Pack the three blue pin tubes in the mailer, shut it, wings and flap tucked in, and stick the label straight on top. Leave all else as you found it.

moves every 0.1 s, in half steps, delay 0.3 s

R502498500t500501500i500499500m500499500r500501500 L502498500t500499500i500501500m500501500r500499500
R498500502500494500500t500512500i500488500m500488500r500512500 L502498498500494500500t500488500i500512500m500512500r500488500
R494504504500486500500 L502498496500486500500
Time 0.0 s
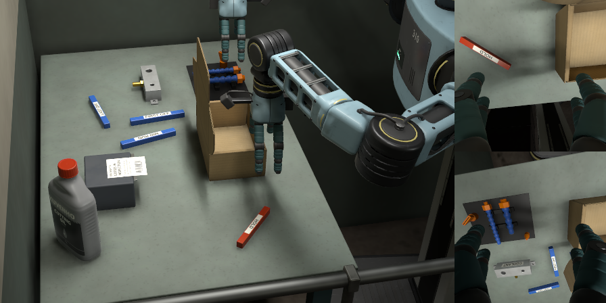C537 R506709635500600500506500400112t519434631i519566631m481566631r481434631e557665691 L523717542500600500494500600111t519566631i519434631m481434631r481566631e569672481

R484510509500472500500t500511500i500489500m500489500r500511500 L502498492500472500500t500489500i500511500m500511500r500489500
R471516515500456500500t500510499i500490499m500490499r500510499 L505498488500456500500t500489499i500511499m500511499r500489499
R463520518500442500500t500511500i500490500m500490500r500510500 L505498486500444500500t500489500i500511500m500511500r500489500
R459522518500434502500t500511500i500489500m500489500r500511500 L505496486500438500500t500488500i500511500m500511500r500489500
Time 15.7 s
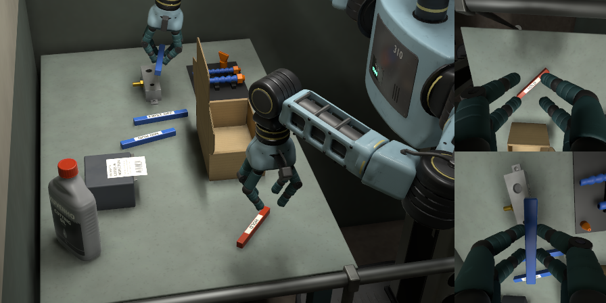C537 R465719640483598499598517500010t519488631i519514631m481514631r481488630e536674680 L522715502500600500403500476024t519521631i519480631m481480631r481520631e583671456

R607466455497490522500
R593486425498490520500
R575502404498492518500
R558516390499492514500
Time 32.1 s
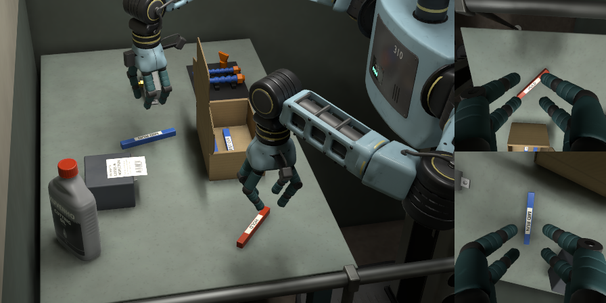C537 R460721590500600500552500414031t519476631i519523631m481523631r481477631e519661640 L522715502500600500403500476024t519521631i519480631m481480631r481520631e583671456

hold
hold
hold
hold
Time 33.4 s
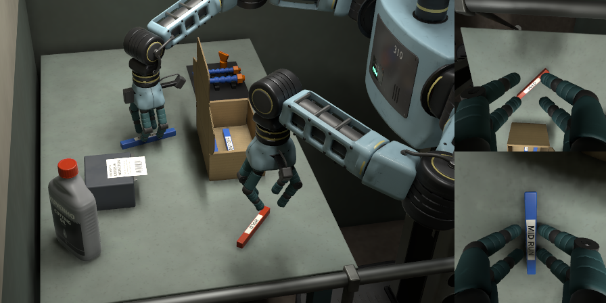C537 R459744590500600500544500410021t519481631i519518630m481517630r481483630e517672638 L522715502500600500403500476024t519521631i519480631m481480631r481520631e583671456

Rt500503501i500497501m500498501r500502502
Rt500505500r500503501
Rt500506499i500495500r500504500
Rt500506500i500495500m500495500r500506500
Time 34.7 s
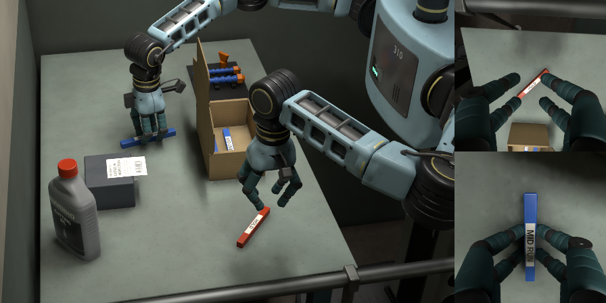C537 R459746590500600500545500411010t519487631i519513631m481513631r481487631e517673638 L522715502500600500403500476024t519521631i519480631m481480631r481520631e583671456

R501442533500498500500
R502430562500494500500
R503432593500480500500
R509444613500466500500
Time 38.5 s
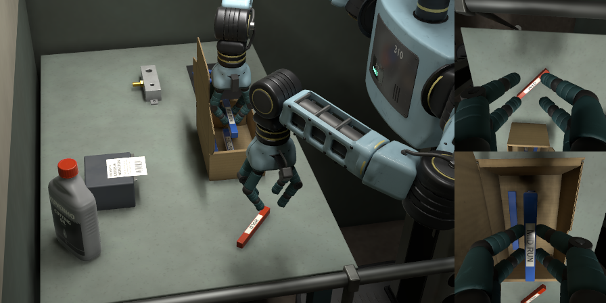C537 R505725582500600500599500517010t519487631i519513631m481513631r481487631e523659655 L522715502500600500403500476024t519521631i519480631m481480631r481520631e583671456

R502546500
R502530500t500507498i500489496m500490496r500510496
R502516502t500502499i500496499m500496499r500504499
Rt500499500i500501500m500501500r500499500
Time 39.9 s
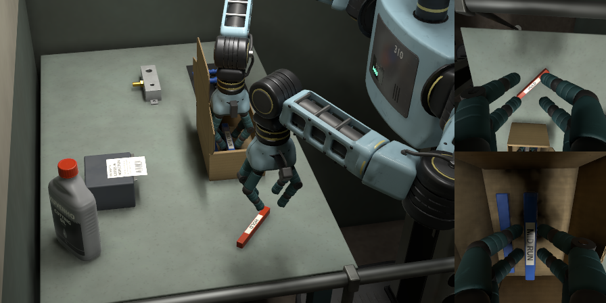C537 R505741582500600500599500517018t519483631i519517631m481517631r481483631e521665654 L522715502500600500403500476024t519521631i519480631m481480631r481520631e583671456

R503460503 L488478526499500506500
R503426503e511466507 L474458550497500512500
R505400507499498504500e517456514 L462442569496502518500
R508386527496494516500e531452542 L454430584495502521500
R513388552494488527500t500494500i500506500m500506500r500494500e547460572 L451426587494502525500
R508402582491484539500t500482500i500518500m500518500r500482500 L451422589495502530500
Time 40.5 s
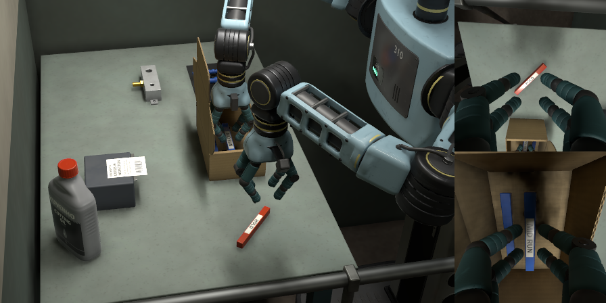C537 R505737582500600500599500517019t519483631i519517631m481517631r481483631e522662655 L521713505498600499403498476024t519521631i519480631m481480631r481520631e579670458

R498418600490482545500t500477500i500523500m500523500r500477500 L451420587495502532500
R479438612491482547500 L449420587494502536500
R464454615491482547500 L448420585493502539500
R446470613491484547500 L447426586492504545500
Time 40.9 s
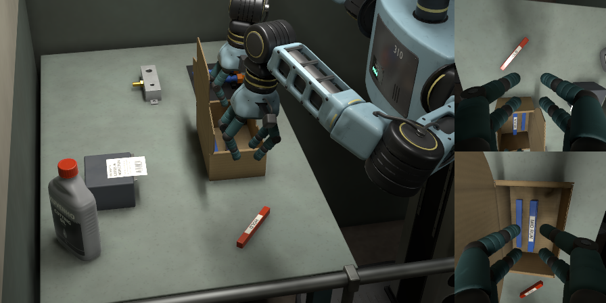C537 R506715589485599496596516523029t519477631i519522631m481522631r481478631e530655667 L510699521482598496404482478024t519521631i519480631m481480631r481520631e569663467

R432480608492484545500 L447430588491504549500
R415492593492484543500 L448442595490504551500
R401502576495486540500 L447454599490504553500
R390510541496490534500 L448474603490504551500
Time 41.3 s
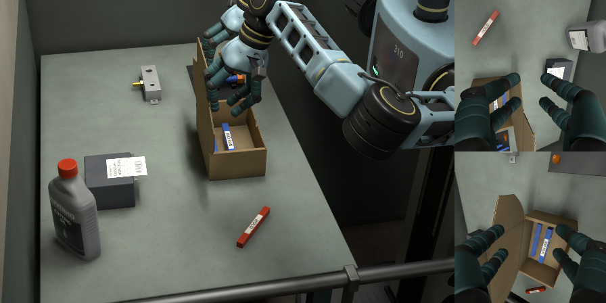C537 R499705609458590486584544531065t519459631i519540631m481540631r481460631e548665689 L500684537460591492411459481024t519521631i519480631m481480631r481520631e561655478

R390514508496492526500 L453490600491504547500
R411514486498496518500 L465502580493504537500
R437510479 L477506556496502526500
R469506485 L491504529499502514500
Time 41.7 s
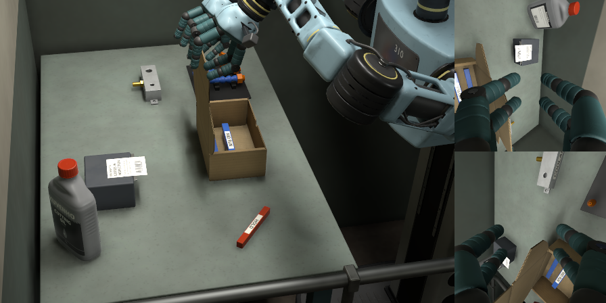C537 R482704623440576477568564535066t519459631i519541631m481541631r481459631e560675696 L490675555434574487427433486024t519521631i519480631m481480631r481520631e556649492

hold
R501500496500498502500
L502500498
hold
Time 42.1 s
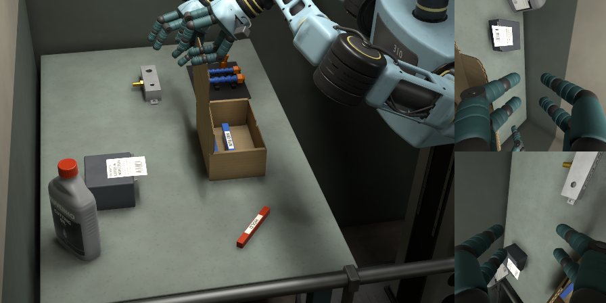C537 R468706621435572475563569535066t519459631i519541631m481541631r481459631e553672693 L484676567422561486440421490024t519521631i519480631m481480631r481520631e553648502

hold
hold
hold
R503498497 L503498495
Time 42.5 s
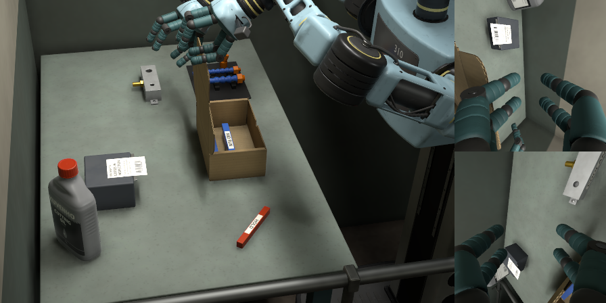C537 R468707620434571475562570536066t519459631i519541631m481541631r481459631e553672693 L484676567421560486441420490024t519521631i519480631m481480631r481520631e552648502

hold
L503498495
hold
hold
hold
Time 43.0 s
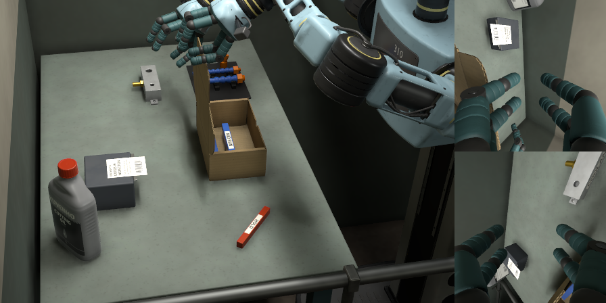C537 R468707620434571475562570536066t519459631i519541631m481541631r481459631e553672693 L484676567421560486441420490024t519521631i519480631m481480631r481520631e553648502

L508508500
L514514501
L522518503e502498498
Re500490498 L528516502
L530516503
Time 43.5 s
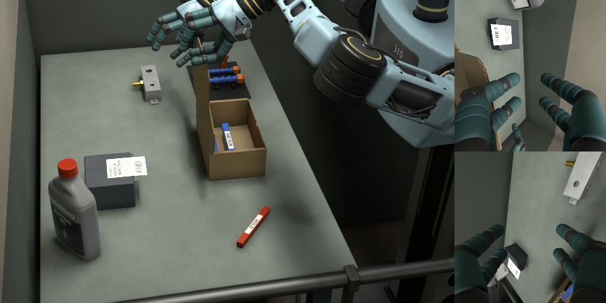C537 R468707620434571475562570536066t519459631i519541631m481541631r481459631e553672693 L484676567421560486441420490024t519521631i519480631m481480631r481520631e553648502

R502496498 L532516503
L534518504499500504500i500498501m500498501
L538522505498500508500i500495502m500495502
L542526505498500510500i500492502
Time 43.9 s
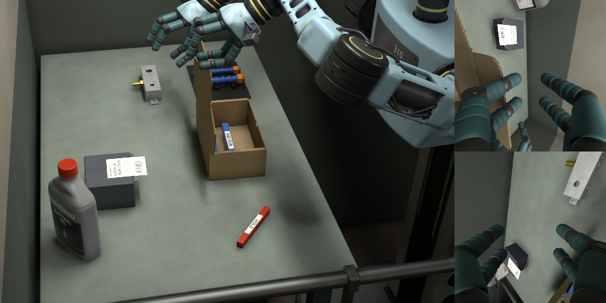C537 R468707620434571475562570536066t519459631i519541631m481541631r481459631e553671693 L489679568421560486441420490022t519521631i519482630m481482630r481520631e553648501

L542532505498500510500i500489503m500489503
L536540504498500508500i500485504m500486504
L528550502499500506500i500482505m500482505
L518560502498500500500i500479506m500480505
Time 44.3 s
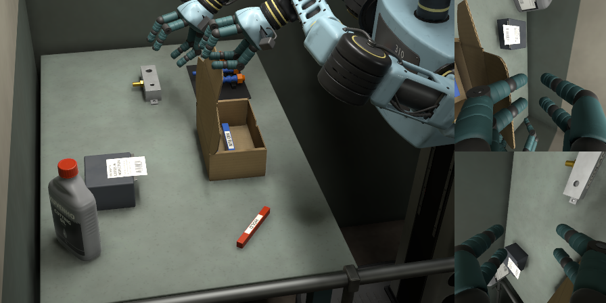C537 R469706620434571475562570536066t519459631i519541631m481541631r481459631e553671693 L496681569418556486445417490015t519521631i519490628m481489628r481520631e553647501

L512556501499500496500i500482504m500482504
L510552500501500486500i500487502m500487502
L508544500505500479500i500492501m500492501
L502536498505500477500i500496500m500496500
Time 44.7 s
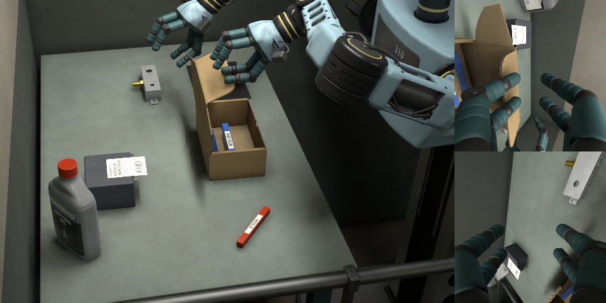C537 R468707620435571475562570536066t519459631i519541631m481541631r481459631e553671693 L501689570417554486447416491027t519521631i519477632m481477632r481520631e553649502

L498526498504500481500i500498500m500498500
L497516497i500500501m500500501
L498508498501500494500i500501500m500501500
Li500502500m500502500
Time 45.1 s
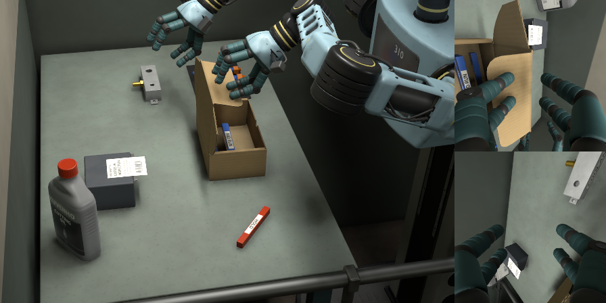C537 R468706620434571475562570536066t519459631i519541631m481541631r481459631e553671693 L503696570424564487437423489032t519521631i519472632m481472632r481520631e551653501

Li500502500m500502500
Li500502500m500502500
Li500501500m500501500
Li500501500m500501500
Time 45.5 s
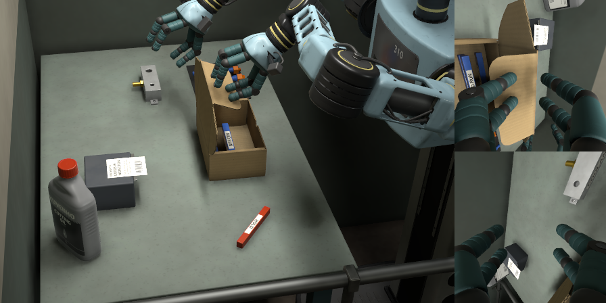C537 R468707620434571475562570536066t519459631i519541631m481541631r481459631e553671693 L502698570427567487434426488029t519521631i519476632m481476632r481520631e551654501

hold
hold
L498488498m500499500
L493472496
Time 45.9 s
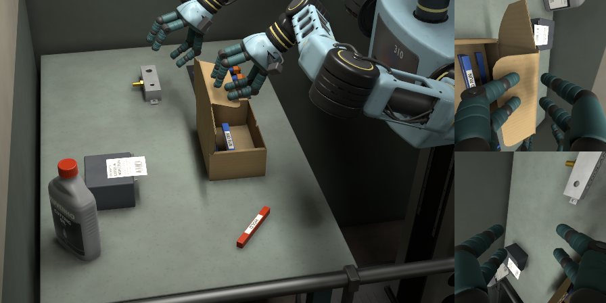C537 R468707620434571475562570536066t519459631i519541631m481541631r481459631e553671693 L502698570427567487434426488025t519521631i519479631m481479631r481520631e551654501

L482448490
L471430481t500506500i500492500m500492500r500506500
L462430459500502500500t500518500i500478499m500478499r500518500
L458440433498506500500t500520500i500478499m500478499r500520500
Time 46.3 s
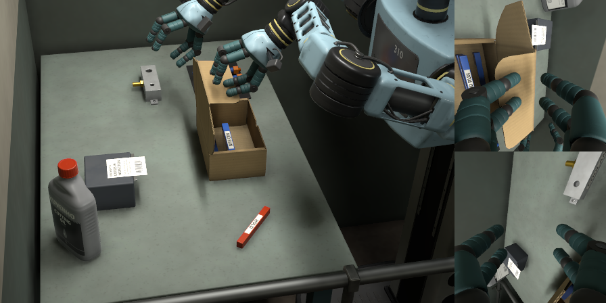C537 R468707620434571475562570536066t519459631i519541631m481541631r481459631e553671693 L501695570427567487434426488024t519521631i519480631m481480631r481520631e551653501

L457462410498508500500t500515500i500485499m500485499
L458484396498510500500i500494500m500494500e536510416
L461510391496512499500t500502500
L463530391495514497500
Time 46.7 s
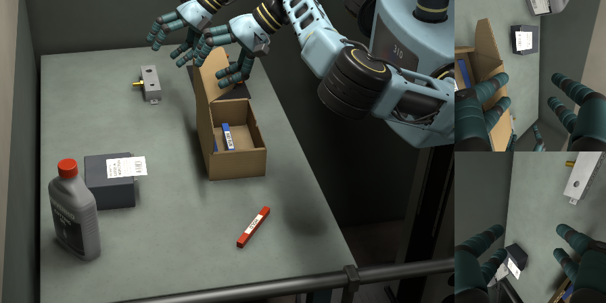C537 R468707620434571475562570536066t519459631i519541631m481541631r481459631e553671693 L494683562427568488433426490059t519537631i519462631m481462631r481535631e554650496

L469554401495516497500
L475572410495518497500
L483586430495520497500
L493590451495520495500
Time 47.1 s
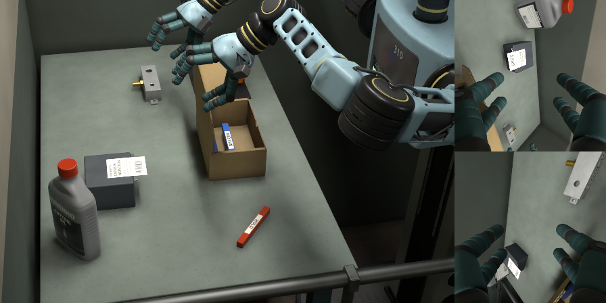C537 R468707620434571475562570536066t519459631i519541631m481541631r481459631e553671693 L486686542428569493431427497066t519541631i519459631m481459631r481541631e560654480

L501576476495518495500
L507554495497512497500
L507528504
L505512503498502500500
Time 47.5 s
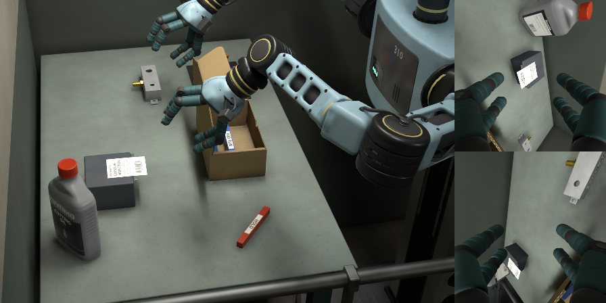C537 R468707620434571475562570536066t519459631i519541631m481541631r481459631e553671693 L483701531429570500430429508066t519541631i519459631m481459631r481541631e566663469

hold
hold
hold
hold
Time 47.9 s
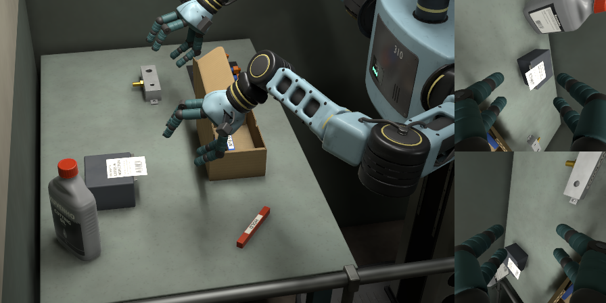C537 R468707620434571475562570536066t519459631i519541631m481541631r481459631e553671693 L484707531430571501430430512066t519541631i519459631m481459631r481541631e567667468

hold
L502498500
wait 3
R510498492 L504498509
R518498484500502500500 L508498518
R526498483 L516498522e492494508
R530498486 L522498521e497490503
R531498489 L527500518500502500500
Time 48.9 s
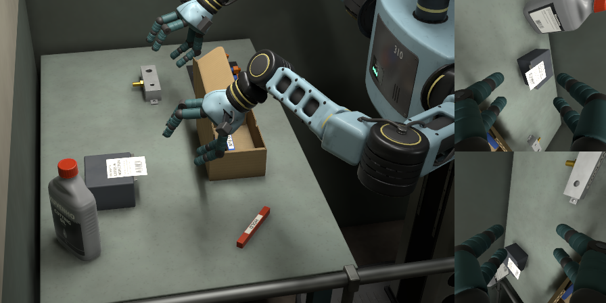C537 R468707620434571475562570536066t519459631i519541631m481541631r481459631e553671693 L484707532430571501429430513066t519541631i519459631m481459631r481541631e566666468

R533498491 L529500517502502500500
R532500487496496499500 L529500519504504499500
R532500485491492496500 L526500522511508498500
R531502480484484490500 L523504526519516496500m500503500
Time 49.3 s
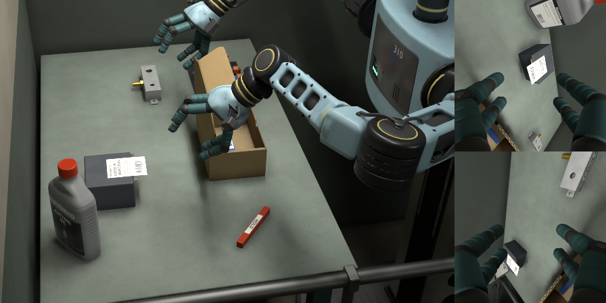C537 R473706617434571475562570535066t519459631i519541631m481541631r481459631e554671693 L487706536430571501430430513066t519541631i519459631m481459631r481541631e565665469

R529504480478476487500m500497500 L520506527526522496500
R528504478473472486500m500497500 L520506527530528495500m500504500
R528504478471470485500m500497500 L520504527532530495500
R526504477471470485500m500497501 L519504527534530495500
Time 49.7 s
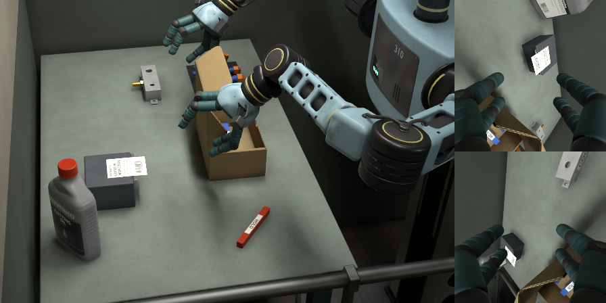C537 R479707616437572469562570536066t519459631i519541631m481543631r481459631e557673695 L491706539431572509430430514066t519541631i519459631m481457631r481541631e567666467

R522506476471470483500m500497501 L515508526534530495500
R518510475471470483500 L510510527532530495500
R516512473473472486500 L506512528532530495500
R515514471478478489500 L504514530526522496500
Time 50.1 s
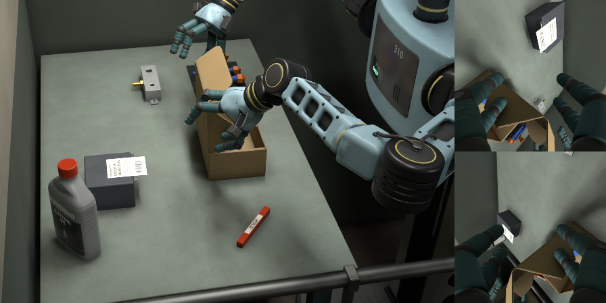C537 R484708611452570447562570536066t519459631i519541631m481542631r481459631e561677697 L495708545437570534430430514066t519541631i519459631m481459631r481541631e572671462

R513514470485486493500t500504500i500496500m500495500r500504500 L502514529517514498500t500496500i500504500m500504501r500496500
R513514480i500495500r500506500 L507514522i500505500m500506500r500494500
R514514491t500508500i500489499m500490499r500512499 L509514512504502501500t500492499i500511499m500511499r500489499
R516512500t500511499i500484498m500485498r500516498 L514514503t500490499i500516498m500516498r500484498
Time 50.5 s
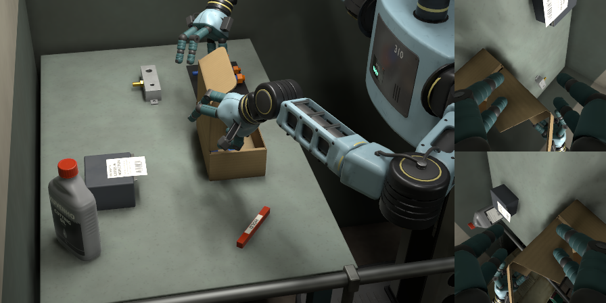C537 R487709607468564430562570536066t519459631i519541631m481541631r481459631e561677697 L496709550447564555430430513066t519541631i519459631m481460631r481541631e574676460

R516512502t500508499i500488498m500489498r500511498 L516512502i500512499m500511499r500489499
R518516502t500507499i500489498m500488498r500512498 L518514500t500492499i500511498m500513498r500488498e508498494
R518520504t500499501i500501501m500500501r500499501 L518518500500500500500t500498500i500502500m500506500r500496500
R519522504t500499501i500504501m500501501r500499501 L520522502t500501501i500496501m500498501r500502501
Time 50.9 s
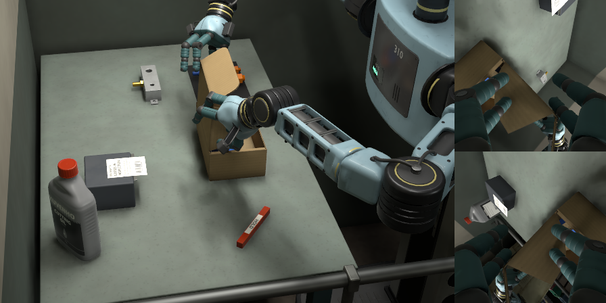C537 R489712604473562426562570535049t519467631i519532631m481534631r481467631e560677696 L497712553450562561430430513049t519534630i519468631m481467630r481532631e574679461

R518524504t500499500i500502501m500501501r500499501 L518524502t500502501i500498501m500498501r500501501
R518526502t500504500i500495500m500495500r500506500 L518528502t500500501i500497501m500496501r500501501
R518526502t500507499i500489498m500490498r500512498 L518528500t500497501i500501501m500500501r500500501
R516528504t500509498i500486497m500487497r500516497 L516528500t500497500i500504500m500504500r500494499
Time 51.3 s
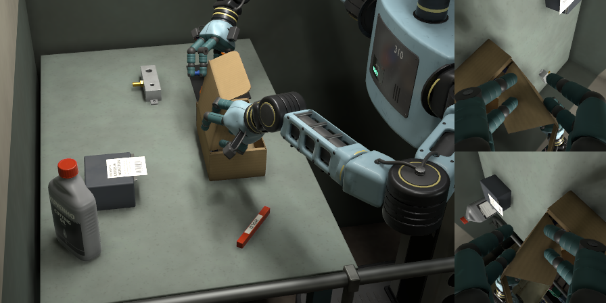C537 R492716605473562426562570535039t519470631i519526630m481528630r481471631e563679697 L500715554450561561430430513036t519528630i519475630m481475630r481527630e575679460

R513530505t500507498i500488497m500488497r500516496 L515528499t500495499i500510498m500510498r500488498
R511532505t500498501i500507502m500504501r500504500 L511530498t500492497i500514496m500515496r500483495
R507530506 L507530495t500500501i500498500m500499500r500497500
R503520505m500510503r500501501 L505520495t500502501
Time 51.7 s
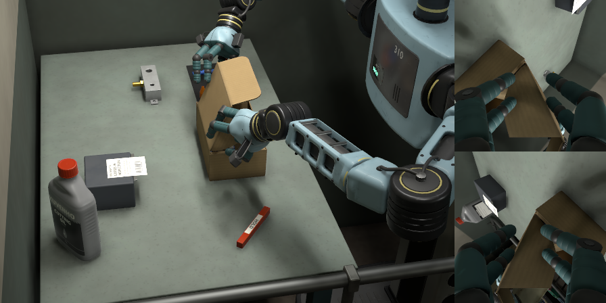C537 R494720606472561426562570535026t519476630i519519629m481523630r481471631e566680698 L503720554450561561430430513037t519527631i519474631m481473631r481530632e577681459

R502510502m500508502 Lm500492502r500502501
Lm500493502
Rm500506501 Li500498501
Rr500503500
